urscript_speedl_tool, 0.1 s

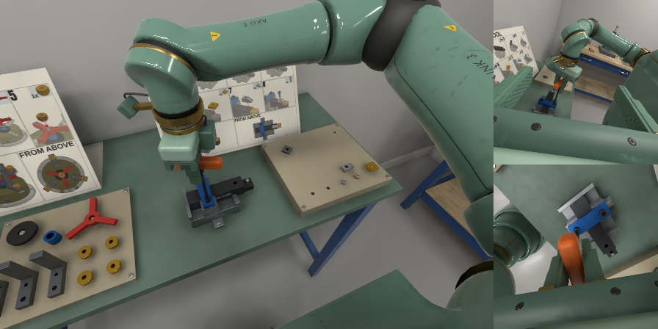R -94 339 266, 1 100 -1, 2 1 100, 17. L -334 130 153, 91 7 41, 41 -12 -90, 110. Base. Head -21 50. Camera 484, 0 76 64, 100 0 0

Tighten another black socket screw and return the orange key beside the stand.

speedl(in_tool([-0.004, -0.003, -0.016, 0.00, 0.00, 0.00]), a=5) # right
rq_move(255) # right
speedl(in_tool([0.000, 0.000, 0.000, 0.00, 0.00, 0.00]), a=5) # left
rq_move(0) # left
set_base([0.000, 0.000, 0.00])
set_head([0.00, 0.00])
